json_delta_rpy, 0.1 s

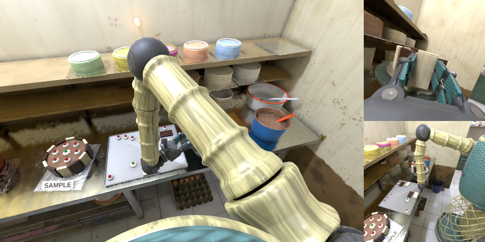R 616 -235 1029, 30 -94 17, -95 -30 0, 46. Base. Camera 129 -27 1641, 69 -24 -69, -32 -95 0

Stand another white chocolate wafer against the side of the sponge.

{"arm": {"position": {"x": 1.7, "y": -4.9, "z": -2.2}, "grip": 0.36}}
